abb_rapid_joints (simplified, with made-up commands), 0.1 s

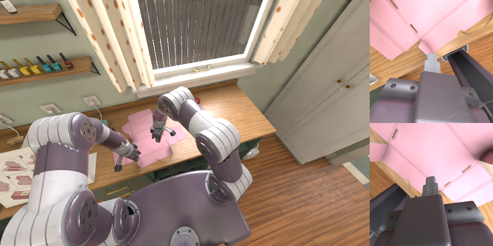R joints -23 34 41 75 25 30 -60, 435 20 76, -5 21 -98, 87 -47 -15, 0. L joints -3 3 62 98 15 17 -50, 346 158 94, 2 -8 -100, -63 -78 5, 0. Torso joints 807. Base. Camera 12 -20 813, 55 -18 -81, -31 -95 0
T_ROB_R: MoveAbsJ [-22.7,33.8,40.8,75.2,25.3,30.4,-60.0], v10, fine, tool0;
T_ROB_R: g_MoveTo 0.0;
T_ROB_L: MoveAbsJ [-3.0,2.8,62.0,97.6,14.8,16.9,-50.2], v10, fine, tool0;
T_ROB_L: g_MoveTo 0.0;
Set_torso [807.4];
Set_base [0.0,0.0,0.0];

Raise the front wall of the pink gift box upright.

T_ROB_R: MoveAbsJ [-22.5,33.7,40.9,75.2,25.6,30.3,-60.1], v20, fine, tool0;
T_ROB_L: MoveAbsJ [-3.1,3.0,61.9,97.7,14.4,16.9,-49.7], v10, fine, tool0;
T_ROB_L: g_MoveTo 0.4;
